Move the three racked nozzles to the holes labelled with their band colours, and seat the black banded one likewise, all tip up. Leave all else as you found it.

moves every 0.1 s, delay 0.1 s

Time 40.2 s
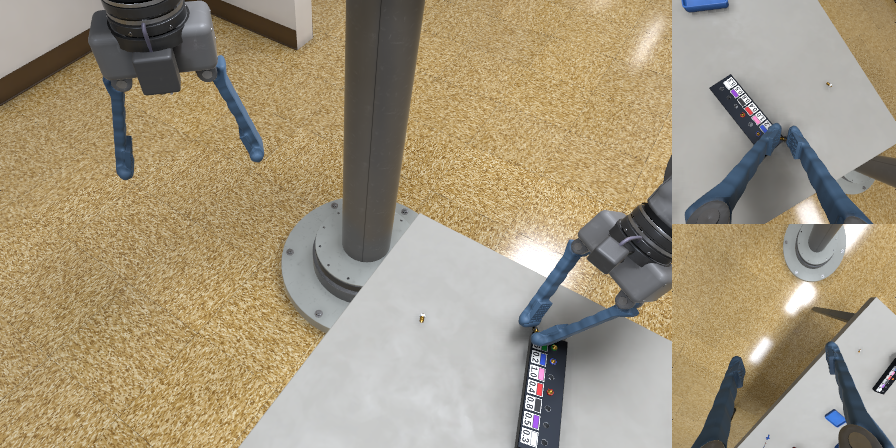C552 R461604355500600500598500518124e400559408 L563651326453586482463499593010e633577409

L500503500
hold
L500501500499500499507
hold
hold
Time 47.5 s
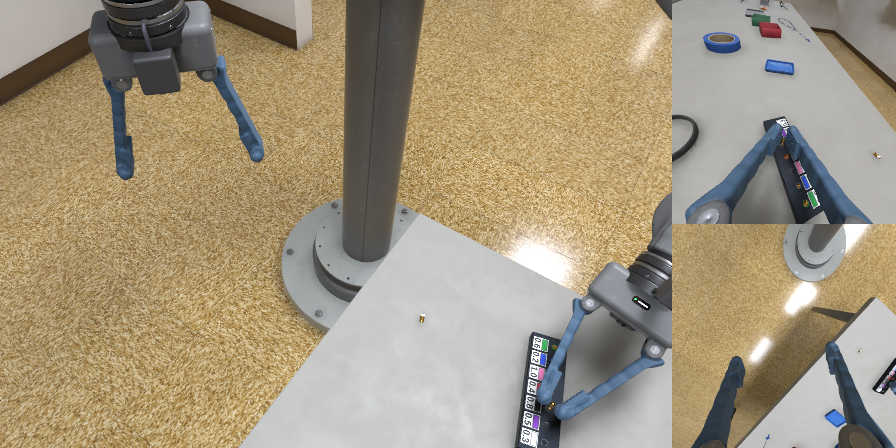C552 R461604355500600500598500518124e400559408 L561648302439555443432500573006e631597415

hold
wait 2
L500501500
L500503501
L500504501
L500504501
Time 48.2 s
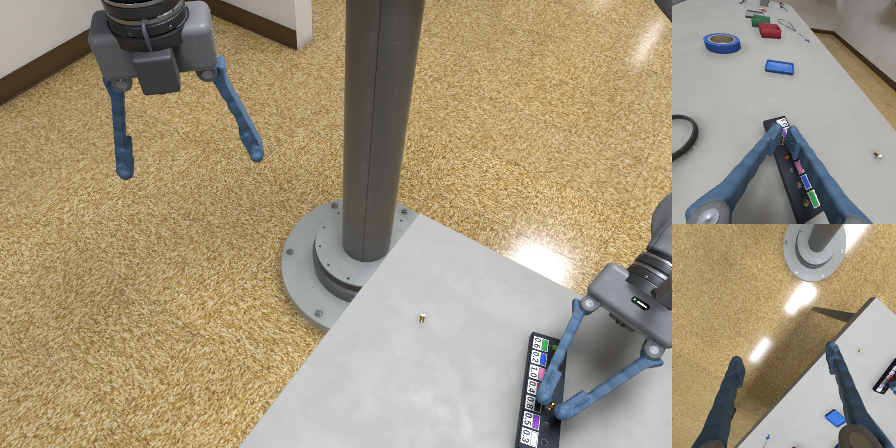C552 R461604355500600500598500518124e400559408 L561649302439554443432500573006e631598415

L500503500
L500503500
L500503500
L500503500
L500503500
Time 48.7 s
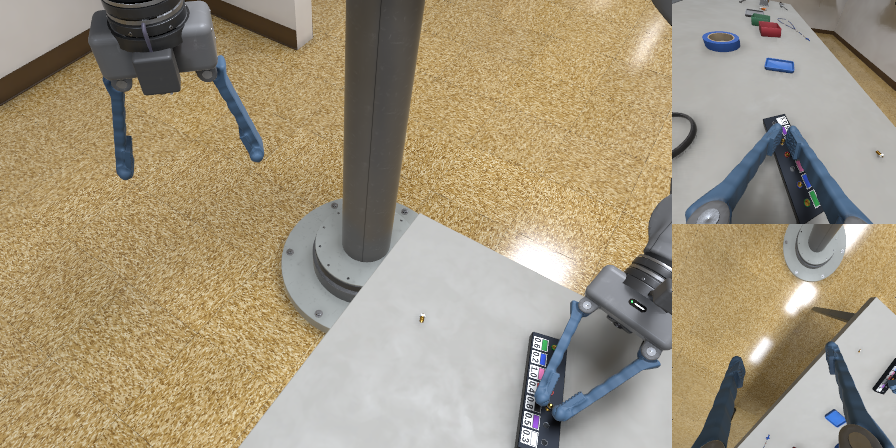C552 R461604355500600500598500518124e400559408 L561650302438554443432500573006e630598416

hold
hold
hold
L500500500500500500506
hold
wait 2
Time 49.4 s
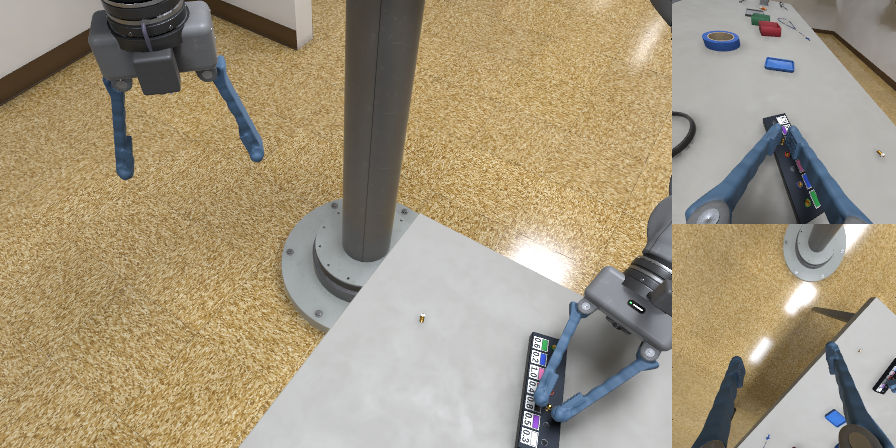C552 R461604355500600500598500518124e400559408 L561650302438554443432500573011e630599416

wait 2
L500499500
L500496500
L501490501500500500528
L502485501
L505477505
L509468509
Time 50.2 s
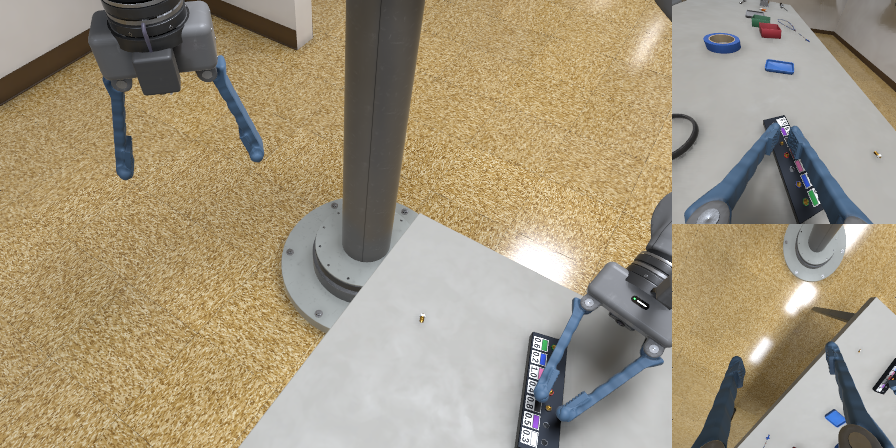C552 R461604355500600500598500518124e400559408 L561648302439554443432500573018e631597416

L513462513
L515463516
L514469514
L511478512
L507487507
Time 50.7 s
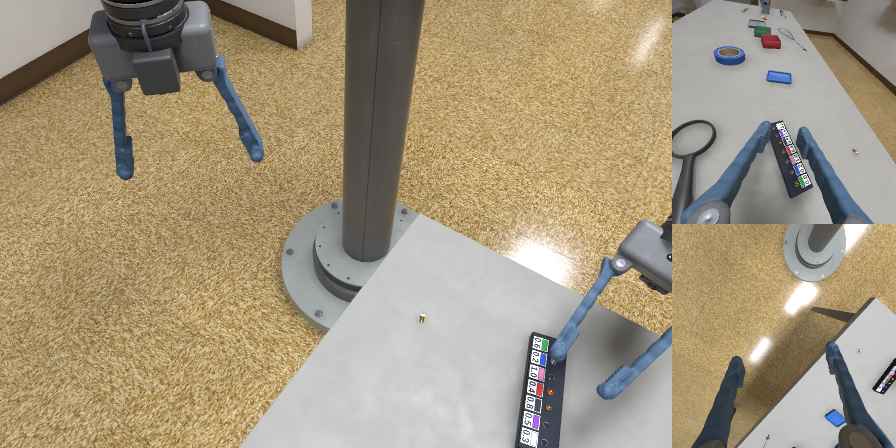C552 R461604355500600500598500518124e400559408 L566634307439554442432501573040e642590420

L503494504
hold
L500499500
hold
hold
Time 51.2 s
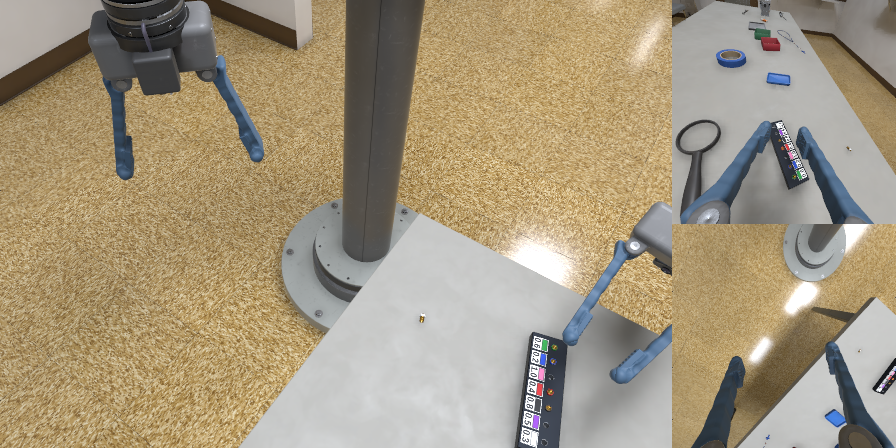C552 R461604355500600500598500518124e400559408 L568631309439554443432500573040e644588421

hold
hold
hold
hold
hold
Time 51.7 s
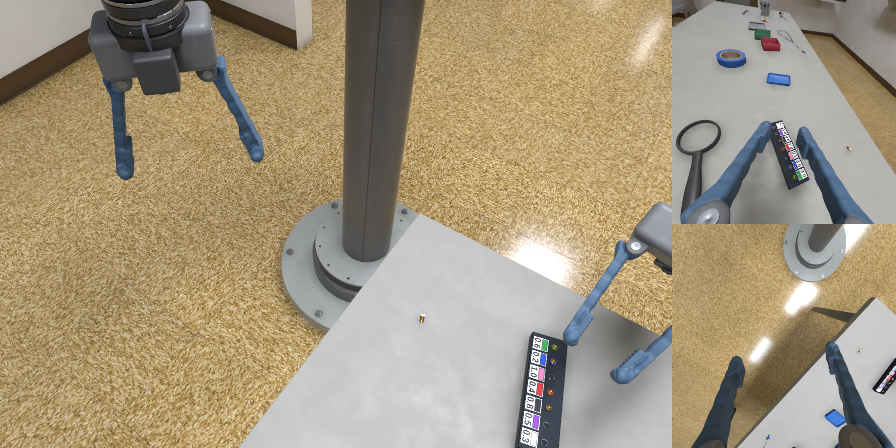C552 R461604355500600500598500518124e400559408 L568630309438554443432500573040e644588421

hold
hold
hold
hold
hold
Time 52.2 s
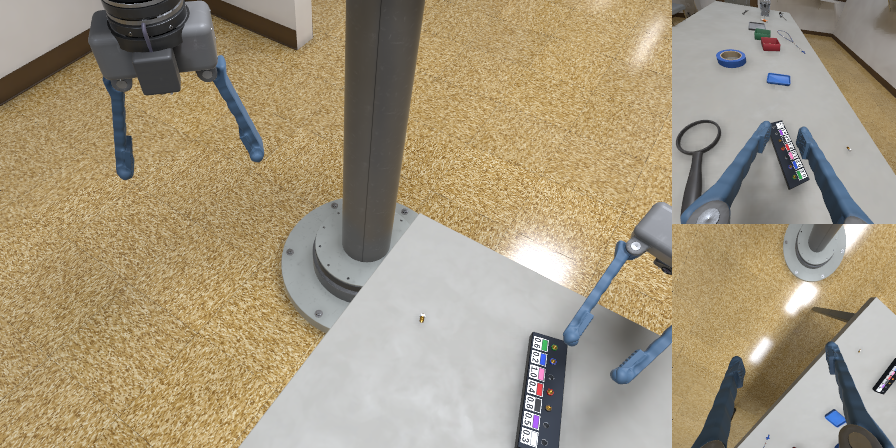C552 R461604355500600500598500518124e400559408 L568630309438554443432500573040e644588421

done
